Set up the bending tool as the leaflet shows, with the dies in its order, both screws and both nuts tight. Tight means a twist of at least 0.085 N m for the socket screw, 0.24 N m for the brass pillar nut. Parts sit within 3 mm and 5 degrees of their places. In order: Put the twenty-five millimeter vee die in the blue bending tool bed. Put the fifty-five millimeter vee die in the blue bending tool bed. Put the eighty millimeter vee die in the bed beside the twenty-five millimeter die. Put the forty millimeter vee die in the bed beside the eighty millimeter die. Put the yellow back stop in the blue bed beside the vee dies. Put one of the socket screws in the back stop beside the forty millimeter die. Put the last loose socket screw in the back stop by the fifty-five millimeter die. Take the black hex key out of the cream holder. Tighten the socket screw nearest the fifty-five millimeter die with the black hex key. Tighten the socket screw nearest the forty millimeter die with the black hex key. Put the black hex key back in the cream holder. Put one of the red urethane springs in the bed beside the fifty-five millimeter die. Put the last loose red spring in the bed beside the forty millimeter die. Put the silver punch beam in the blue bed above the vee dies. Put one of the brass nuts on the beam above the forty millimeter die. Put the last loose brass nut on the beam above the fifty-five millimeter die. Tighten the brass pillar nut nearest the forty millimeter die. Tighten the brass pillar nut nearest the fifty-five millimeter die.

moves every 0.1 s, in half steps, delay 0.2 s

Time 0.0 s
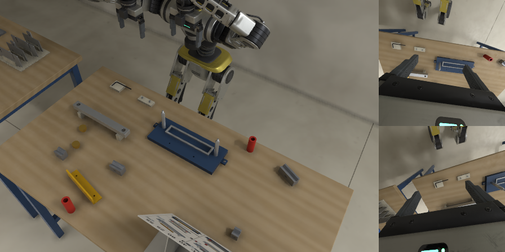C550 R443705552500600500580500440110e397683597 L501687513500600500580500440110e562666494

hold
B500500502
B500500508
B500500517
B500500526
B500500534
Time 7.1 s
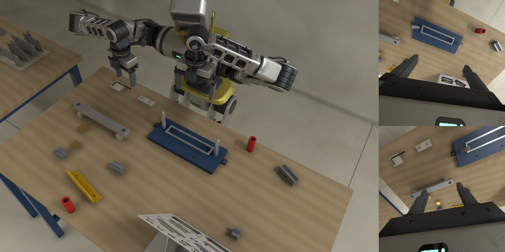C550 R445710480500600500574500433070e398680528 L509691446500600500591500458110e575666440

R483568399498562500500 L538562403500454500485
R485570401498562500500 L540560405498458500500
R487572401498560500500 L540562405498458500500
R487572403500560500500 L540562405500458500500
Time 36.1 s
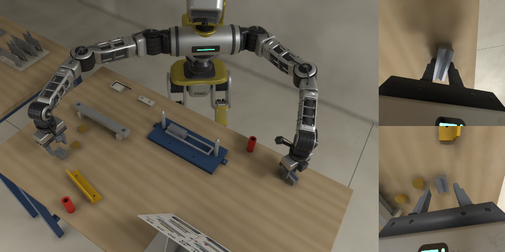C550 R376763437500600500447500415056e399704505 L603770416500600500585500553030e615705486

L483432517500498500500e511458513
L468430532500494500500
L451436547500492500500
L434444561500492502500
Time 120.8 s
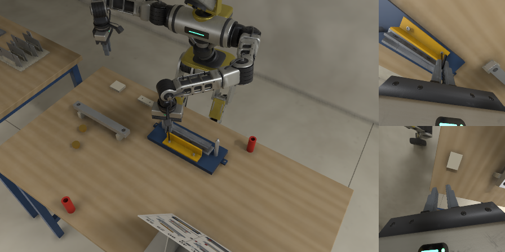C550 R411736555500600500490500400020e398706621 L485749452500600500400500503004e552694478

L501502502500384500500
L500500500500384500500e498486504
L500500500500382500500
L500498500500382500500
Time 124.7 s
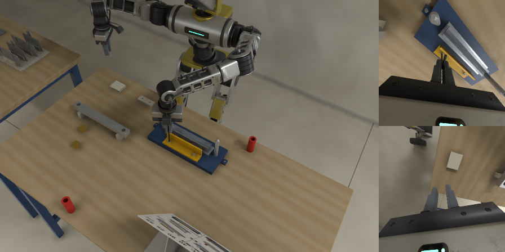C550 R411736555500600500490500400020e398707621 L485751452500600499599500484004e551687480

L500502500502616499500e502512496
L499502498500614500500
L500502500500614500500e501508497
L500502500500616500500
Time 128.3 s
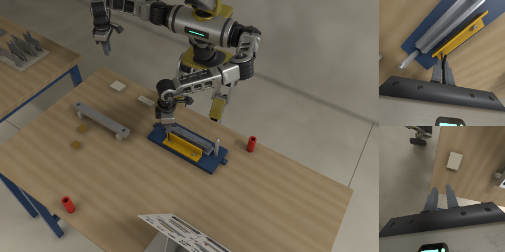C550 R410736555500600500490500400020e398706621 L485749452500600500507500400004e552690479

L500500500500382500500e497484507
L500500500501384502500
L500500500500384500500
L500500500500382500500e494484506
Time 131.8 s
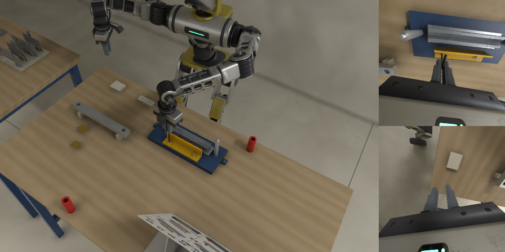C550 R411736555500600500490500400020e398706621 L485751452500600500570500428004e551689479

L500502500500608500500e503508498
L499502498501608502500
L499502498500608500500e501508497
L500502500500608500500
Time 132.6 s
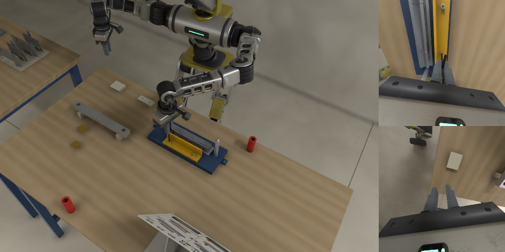C550 R411736555500600500490500400020e398706621 L485751452500600500422500437004e552694478

L498502501500608500500e499506498
L498502501500608500500
L500502500500600500500
L500502500502562499500
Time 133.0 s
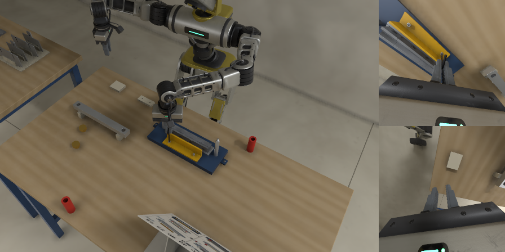C550 R411736555500600500490500400020e398706621 L485751452500600500400500504004e552695478

L500502500502524499500
L500502500500506500500
hold
hold
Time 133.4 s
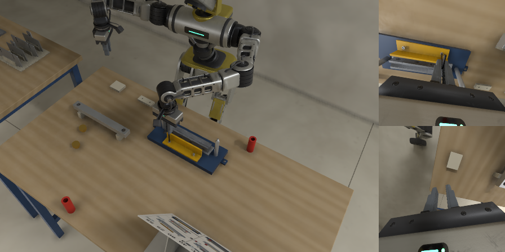C550 R411736555500600500490500400020e398706621 L485751452500600500419500559004e552697477

L500500500500484500500
L500498500500470500500e496492501
L500494500500478500500
L500488500
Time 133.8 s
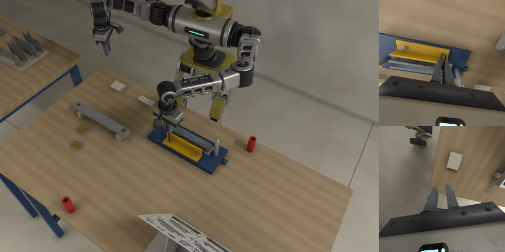C550 R411736555500600500490500400020e398706621 L485751452500600500416500555004e553697477

L500490500500498500500
hold
hold
L500490500
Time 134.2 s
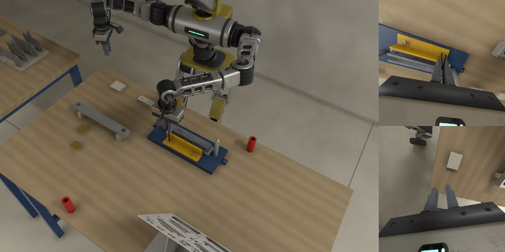C550 R411736555500600500490500400020e398706621 L485750452500600500411500546004e553695478

L500478500
L500464500500492500500
L502456499500482500500
L507458496500462500500
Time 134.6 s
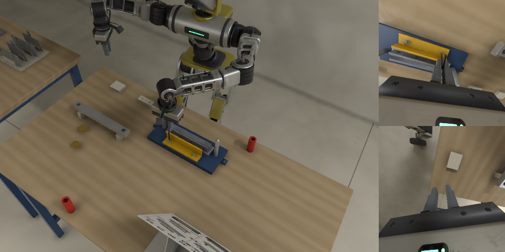C550 R411736555500600500490500400020e398706621 L485748452500600500411500546004e552694478

L510466493500440500500e503478505
L512478492500418500500e503476505
L513486491500404500500
L517492489500396500500
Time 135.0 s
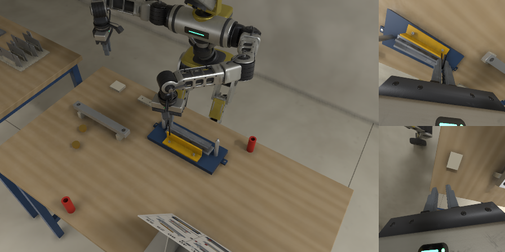C550 R411736555500600500490500400020e398706621 L486738451500600500402500519004e553690479

L518494488500394500500e513490501
L519494489500394500500e511484502
L518494491502394499500e512488504
L518496488500394500500e510492501
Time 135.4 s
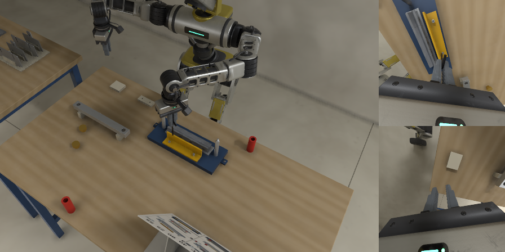C550 R411736555500600500490500400020e398706621 L490736448500600500417500445004e555687479

L520498487500394500500e513492501
L520496487500394500500e514490503
L520496487500392500500e514490503
L520498487500392500500e514490503
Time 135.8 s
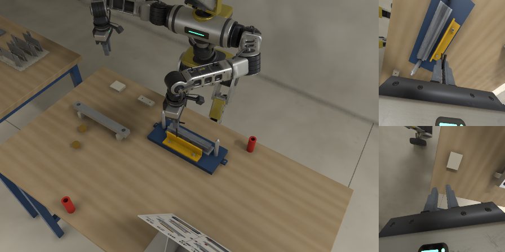C550 R411736555500600500490500400020e398707621 L494735446500600500483500401004e558684480

L521500488500394500500e511490502
L519500489500394500500e511490502
L518500488500394500500e511492502
L520500487500394500500e511492502
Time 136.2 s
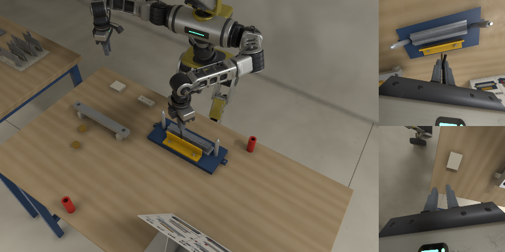C550 R411736555500600500490500400020e398706621 L499735443500600500561500421004e560682480

L520502487500394500500e509492503
L518504488500394500500e509494503
L518504488500394500500e509492503
L518504488500394500500e508490504
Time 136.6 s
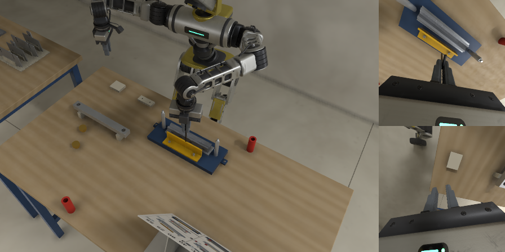C550 R411736555500600500490500400020e398706621 L503735440500600500599500490004e562680481

L518504488498392501500e508490504
L517506489498394501500e508492504
L516508492500398500500e511504498
L512514492500410500500
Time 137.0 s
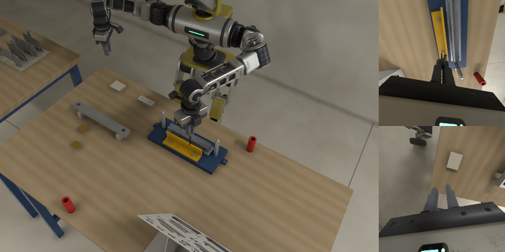C550 R411736555500600500490500400020e398706621 L507736437500600500575500566004e564678481

L510522493500426500500
L507526496500450500500
L503530498500472500500
L502528499500488500500
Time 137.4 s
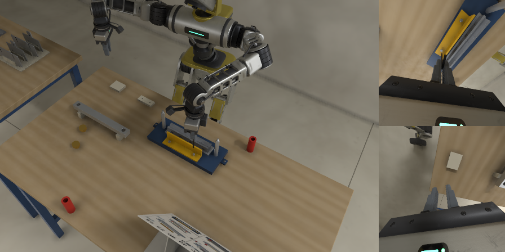C550 R411736555500600500490500400020e398706621 L510739436500600500517500599004e566679481

L500520500
hold
hold
L500500500
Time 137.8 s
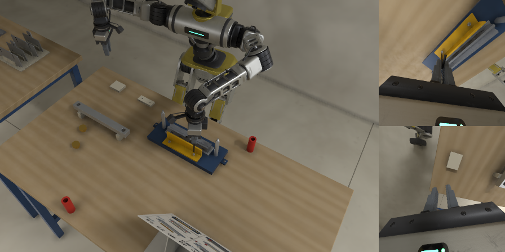C550 R411736555500600500490500400020e398706621 L510745435500600500503500600004e566681480

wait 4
L500506500500498500500
L502514499500496500500
L502518499500494500500
L501516502500494500500
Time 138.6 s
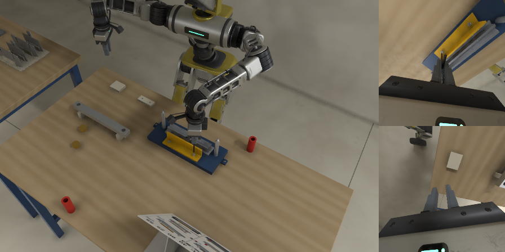C550 R411736555500600500490500400020e398706621 L510745435500600500503500600004e566682480

L499508503500496500500
hold
hold
L499502498
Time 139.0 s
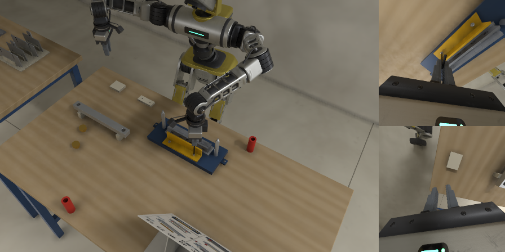C550 R411736555500600500490500400020e398706621 L511749435500600500499500600004e567683479

L499506498
L500510500
L500510500500506500500
L500506500500530500500
L500504500500558500500e502504499
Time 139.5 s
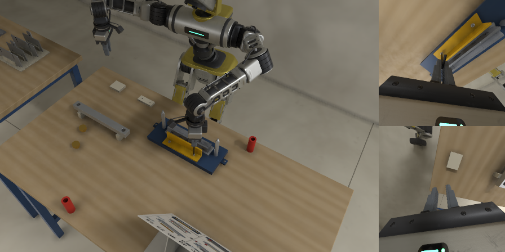C550 R410736555500600500490500400020e398706621 L510750435500600500499500600004e567683479

L500504500500572500500
L500504500500568500500
L500504500500542500500
L500504500500516500500
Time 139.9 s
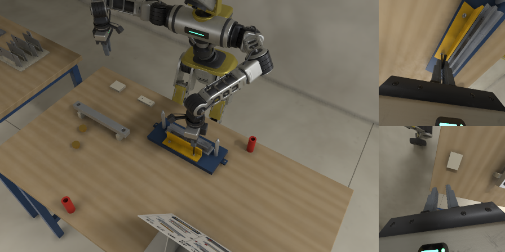C550 R411736555500600500490500400020e398707621 L510750435500600500535500594004e567684479

hold
hold
L500502500500550500500e502502499
L500502500500600500500
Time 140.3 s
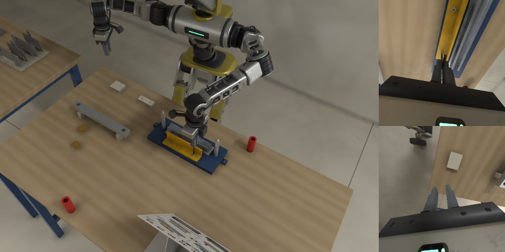C550 R411736555500600500490500400020e398707621 L510750436500600500552500585004e567685479

L500502500500614500500
L502502499500616500500e501510494
L499502498500616500500
L499502498500616500500
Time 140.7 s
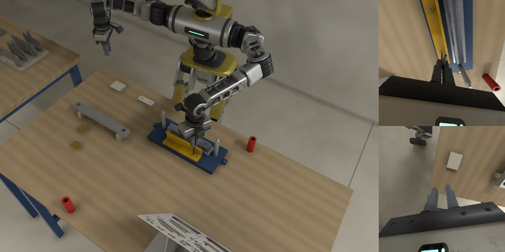C550 R411736555500600500490500400020e398706621 L510750436500600499591500541004e568687478

L499502498500616500500e502512496
L499502498500616500500
L499502498500618500500e504508499
L499502498501618502500
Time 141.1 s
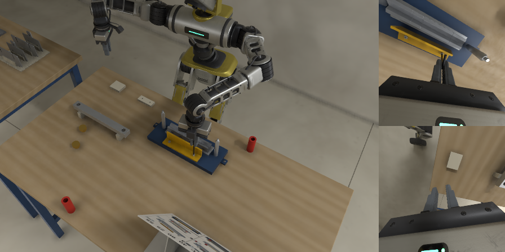C550 R411736555500600500490500400020e398706621 L510750436500600500589500455004e569690477

L499502498500616500500
L499502498498616501500e504504499
L500502500499616503500
L499502498501616502500
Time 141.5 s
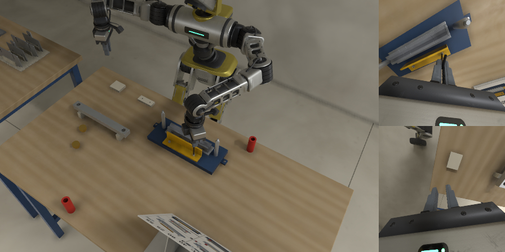C550 R411736555500600500490500400020e398706621 L510750435500600501531500405004e569692476

L497502499500618500500e499508498
L497502499498618501500
L498502501498616501500
L500502500500616500500e502506499
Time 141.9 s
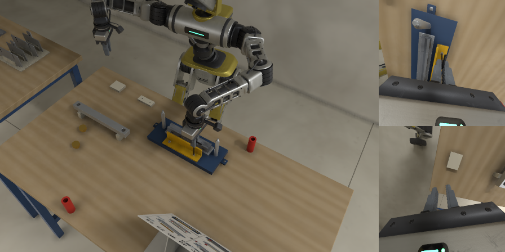C550 R411736555500600500490500400020e398706621 L510750435500600500437501423004e569693476

L500502500500616500500
L500502500500616500500
L500502500500618500500e502504499
L500500500500608500500
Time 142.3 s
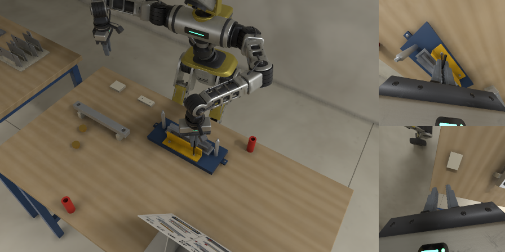C550 R410736555500600500490500400020e398707621 L510750435500600500400500500004e570695476

L500492500500560500500
L500486500500504500500
L500484500500452500500
L500494500500416500500e496490501
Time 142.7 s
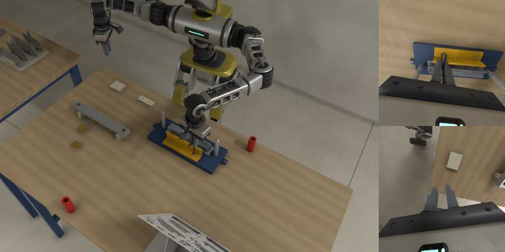C550 R410736555500600500490500400020e398706621 L510750435500600500425500566004e570696476

L499500498500396500500
L500502500500388500500
L500500500501384502500e501494502
L500500500500384500500
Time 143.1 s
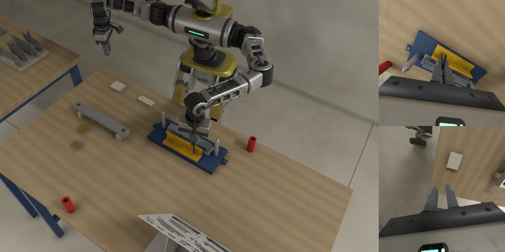C550 R411736555500600500490500400020e398706621 L510748435500600500401500516004e570694476

L500500500500384500500e497488502
L500500500500382500500
L500500500500382500500
L500500500500384500500e499490503
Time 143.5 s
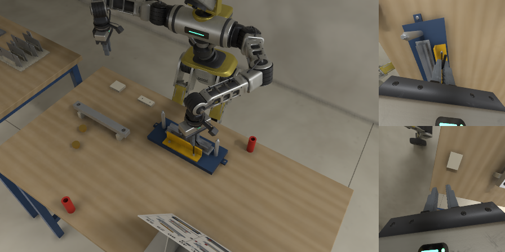C550 R410736555500600500490500400020e398707621 L510748435500600500425500434004e570693476

L500500500500384500500
L501500502500384500500
L501502502500384500500e499490503
L500500500500382500500
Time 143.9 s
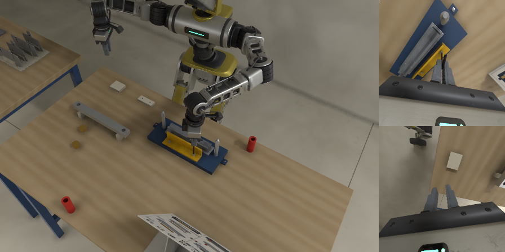C550 R411736555500600500490500400020e398706621 L510748435500600500494500400004e569691477

L500498500500382500500e495488503
L500500500501384502500
L500500500500384500500e498488504
L500502500500384500500
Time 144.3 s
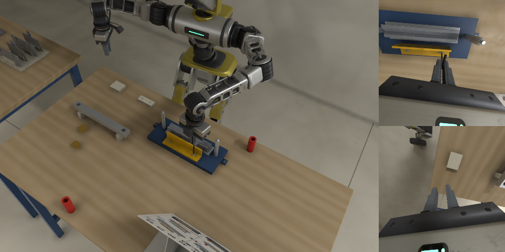C550 R411736555500600500490500400020e398707621 L510748435500600500581500442004e569689477

L500500500500384500500e495488503
L500500500500382500500
L500498500498382501500
L500500500500384500500e496486505
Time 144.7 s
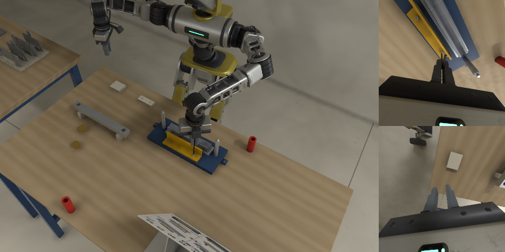C550 R411736555500600500490500400020e398706621 L510749435500600500599500516004e568687478

L500502500500392500500
L497500499500406500500
L500500500500442500500
hold
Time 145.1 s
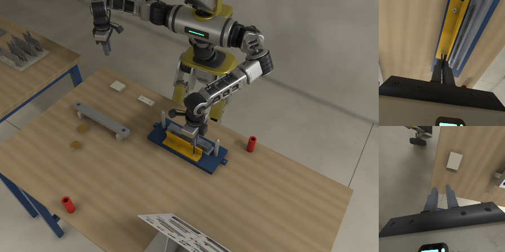C550 R411736555500600500490500400020e398706621 L510748435500600500541500591004e567684479

hold
L500500500500500500500
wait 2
L500504500
L500506500e497496502
